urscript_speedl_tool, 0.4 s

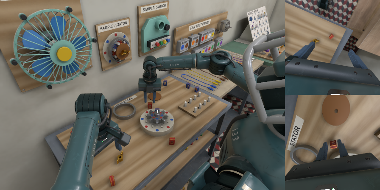R 30 589 759, 0 100 0, 100 0 -2, 32. L -123 485 334, 0 100 0, -64 0 -77, 110. Base. Camera 642, -1 59 81, 100 1 0

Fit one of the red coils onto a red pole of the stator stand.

speedl(in_tool([-0.001, 0.001, 0.044, 0.00, 0.00, -0.01]), a=5) # right
rq_move(180) # right
speedl(in_tool([0.000, 0.000, 0.000, 0.00, 0.00, 0.00]), a=5) # left
rq_move(0) # left
set_base([0.000, 0.000, 0.000])
